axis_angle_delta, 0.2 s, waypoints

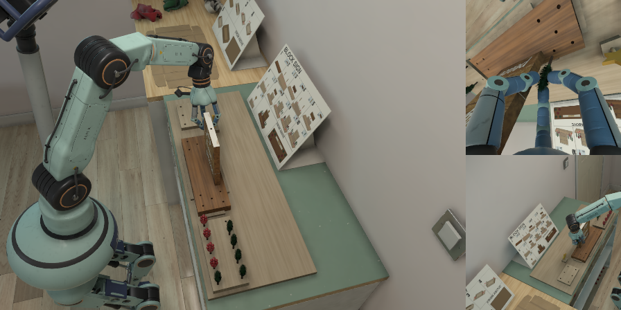R 420 200 154, 1 -28 -96, 87 48 -13, 15, tips 0 -15 145, 13 8 146, -14 8 145. Base. Camera 257 -720 1033, 18 64 -74, 97 -25 2

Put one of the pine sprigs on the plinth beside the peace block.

position: -0.2 0.1 -1.5; gripper: 0.0; thumb: 0.0 2.1 -1.2; index: -2.7 -1.6 -2.1; middle: 2.7 -1.4 -1.9
